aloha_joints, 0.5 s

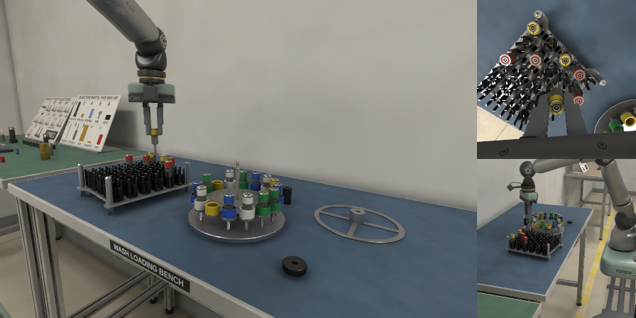R joints -47 23 -23 86 9 73 -21, 501 260 172, 0 0 -100, 68 -73 0, 18. Torso joints 436. Camera 63 -293 243, 82 53 -21, 55 -84 3
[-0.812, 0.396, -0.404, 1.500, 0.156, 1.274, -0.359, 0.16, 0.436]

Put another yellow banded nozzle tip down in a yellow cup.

[-0.707, 0.170, -0.418, 1.757, 0.078, 1.227, -0.647, 0.00, 0.436]
